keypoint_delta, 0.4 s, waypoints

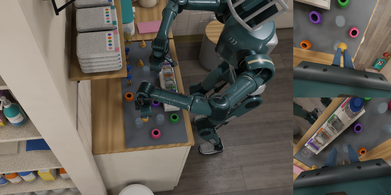R 73 1246 911, 1 100 0, -37 0 -93, 34. L 8 1268 680, 0 100 0, 10 0 -99, 10. Base. Camera 2290, 1 85 52, 100 -1 0

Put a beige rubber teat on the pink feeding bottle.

R415513607515500492486500509 L598452596501499504502499495 B500500500
